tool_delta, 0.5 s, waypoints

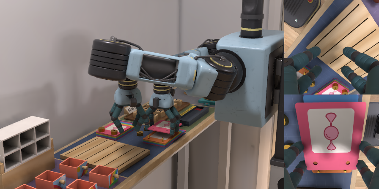R 66 589 1542, 0 100 0, 87 0 -50, 84, tips 19 -50 131, 19 50 131, -19 50 131, -19 -50 131. L -49 515 1367, -1 100 8, -98 0 -22, 34, tips 19 25 131, 19 -25 131, -19 -25 131, -19 25 131. Base. Camera 1455, 0 29 96, 100 1 0

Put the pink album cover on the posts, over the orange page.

R466501507500500500485t500516501i500476500m500476500r500523500 L501501500500500500500i500500500m500500500r500500500 B500500500
